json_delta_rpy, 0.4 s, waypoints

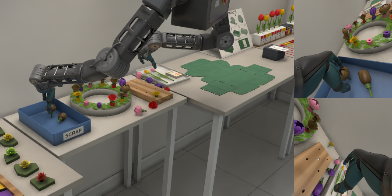R 314 -213 146, -15 -48 -87, 95 -30 0, 47, tips 15 4 125, 15 89 125, 6 44 75, -10 41 66. L 547 312 57, 0 0 -100, -49 87 0, 38, tips 15 -11 124, 15 -84 126, 6 -44 65, -10 -42 58. Base. Camera -508 1560 866, 38 -82 -43, -90 -44 4

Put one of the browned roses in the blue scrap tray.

{"right": {"position": {"x": 0.2, "y": -0.1, "z": -0.2}, "thumb": {"thumb_x": 0.0, "thumb_y": 0.1, "thumb_z": 0.0}, "index": {"index_x": 0.0, "index_y": 0.2, "index_z": 0.0}, "middle": {"middle_x": 0.0, "middle_y": 0.0, "middle_z": 0.1}, "ring": {"ring_x": 0.0, "ring_y": 0.0, "ring_z": 0.1}}, "left": {"position": {"x": -0.1, "y": 0.0, "z": 3.0}, "grip": 0.43, "thumb": {"thumb_x": 0.0, "thumb_y": 2.3, "thumb_z": -0.1}, "index": {"index_x": 0.1, "index_y": -1.6, "index_z": 0.0}, "middle": {"middle_x": 0.0, "middle_y": 0.0, "middle_z": 7.5}, "ring": {"ring_x": 0.0, "ring_y": 1.6, "ring_z": 7.3}}, "base": {"forward": -0.1, "left": 0.0, "turn_left": 0.0}}
